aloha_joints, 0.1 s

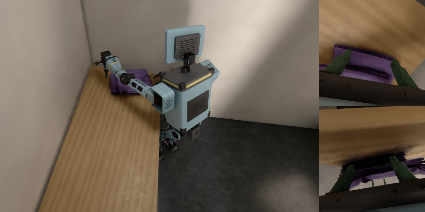R joints 32 29 -30 111 61 -54 -36, 458 -72 41, 35 77 -54, -91 42 0, 80. L joints 98 15 -28 27 26 -98 64, 685 361 156, 2 8 -100, 91 -41 -1, 90. Torso joints 443. Base. Camera -512 907 1436, 39 -46 -80, -61 -78 16
[1.705, 0.256, -0.481, 0.468, 0.460, -1.704, 1.110, 0.82, 0.565, 0.504, -0.517, 1.934, 1.071, -0.935, -0.626, 0.72, 0.443, 0.000, 0.000, 0.000]

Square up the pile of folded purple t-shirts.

[1.693, 0.274, -0.420, 0.598, 0.419, -1.777, 1.125, 0.82, 0.608, 0.514, -0.493, 2.009, 1.054, -0.982, -0.567, 0.72, 0.423, 0.000, 0.000, 0.000]
